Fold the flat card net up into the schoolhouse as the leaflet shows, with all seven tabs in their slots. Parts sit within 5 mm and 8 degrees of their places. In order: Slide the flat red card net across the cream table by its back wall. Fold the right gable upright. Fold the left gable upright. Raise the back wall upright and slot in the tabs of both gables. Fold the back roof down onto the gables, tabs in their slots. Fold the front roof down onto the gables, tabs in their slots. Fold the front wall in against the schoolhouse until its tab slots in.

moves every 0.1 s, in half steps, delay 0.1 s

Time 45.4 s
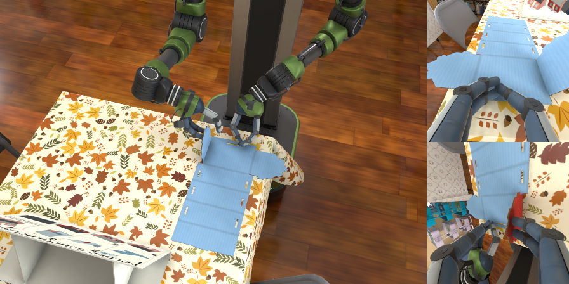C553 R502753452554583485420556521046t500468646i512531647m488531646e484729545 L527775459479560423404500526000t500503644i512495646m488495645e617727556

R580540479
R570556482i500499500
R559566486
R543564490i500500501
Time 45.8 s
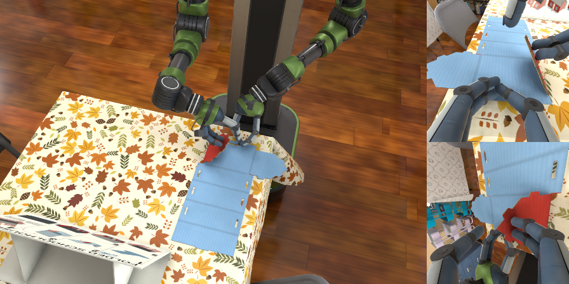C553 R516759448555582485420557521046t500468646i512530646m488531646e486729545 L527775459479560423404500526000t500503644i512495646m488495645e617727556

R528554494i500501501m500500501
R516536496
R506520499
R502508499
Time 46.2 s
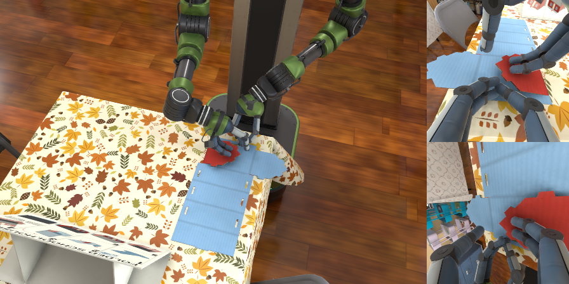C553 R522768447555582485420557521046t500468646i512531647m488531647e487729544 L527775459479560423404500526000t500503644i512495646m488495645e617727556

hold
hold
Rm500501500
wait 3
Rm500501499
Ri500500499
hold
hold
Ri500501500m500500501
hold
